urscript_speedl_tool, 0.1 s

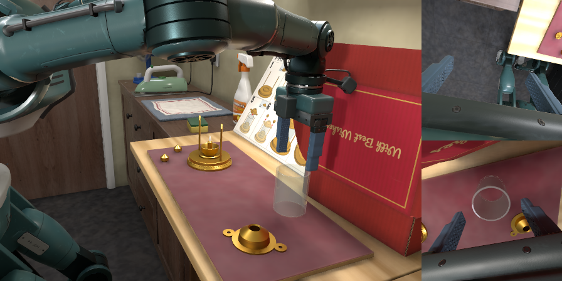R 166 235 594, -1 100 0, 38 0 -93, 85. L -227 84 1092, 0 100 0, 37 0 -93, 110. Base. Camera 363, 1 33 94, 100 -2 0

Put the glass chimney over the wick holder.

speedl(in_tool([0.000, -0.005, 0.094, 0.00, 0.00, 0.00]), a=5) # right
rq_move(57) # right
speedl(in_tool([0.000, 0.000, 0.000, 0.00, 0.00, 0.00]), a=5) # left
rq_move(0) # left
set_base([0.000, 0.000, 0.00])
